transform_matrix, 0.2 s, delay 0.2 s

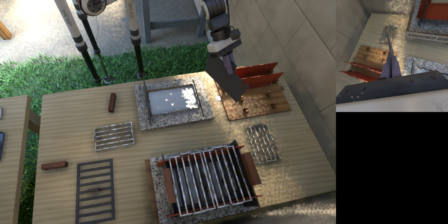R 636 482 235, 62 29 -72, 43 -90 0, 3. Base. Camera 1037 148 824, -42 11 -90, 19 98 3
matrix: 0.653 0.431 0.623 0.636 0.314 -0.902 0.294 0.482 0.689 0.003 -0.725 0.235; gripper: 0.003
base: 0.000 0.000 0.000

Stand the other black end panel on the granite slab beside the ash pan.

matrix: 0.717 0.139 0.683 0.628 0.097 -0.990 0.099 0.426 0.690 -0.005 -0.724 0.216; gripper: 0.000
